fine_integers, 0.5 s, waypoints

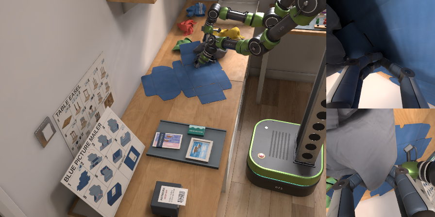R 613 -159 98, -2 52 -85, -54 71 45, 6, tips 0 -27 144, 12 -4 145, -12 -5 144. L 665 -80 19, 59 -37 -72, 3 90 -43, 0, tips 0 3 142, 12 -5 142, -12 -4 146. Base. Camera 185 1494 1221, 31 -65 -70, -93 -35 -10
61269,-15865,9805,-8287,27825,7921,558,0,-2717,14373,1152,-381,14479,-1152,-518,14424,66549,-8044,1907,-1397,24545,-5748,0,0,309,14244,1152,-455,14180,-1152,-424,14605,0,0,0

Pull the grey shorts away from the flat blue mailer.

62815,-18981,10323,-7365,27816,8197,37,0,-1107,13887,1151,-1687,13662,-1151,-1723,13660,66164,-7730,-237,-1405,24709,-5455,0,0,514,14361,1152,-456,14582,-1151,-374,14553,-2,3,4
